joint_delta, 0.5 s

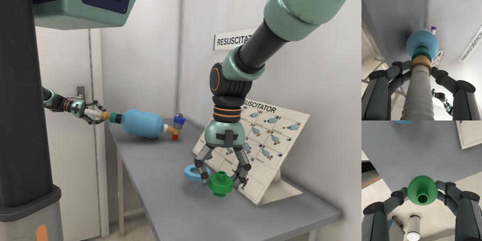R joints -60 69 131 33 -58 102, 171 -363 129, 0 0 -100, 57 -82 0, 49, tips 0 -33 145, 12 33 146, -12 34 147. L joints -3 36 49 126 -82 63, 409 358 128, 48 -85 -21, 20 -13 97, 31, tips 0 24 144, 12 -25 146, -12 -24 145. Torso joints 937. Base. Camera -291 -532 396, 82 51 -25, 54 -84 4

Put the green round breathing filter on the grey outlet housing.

R502497500500498496485t500517496i500486497m500485497 L512489504477496509485t500461479i500533485m500531486 B502502510
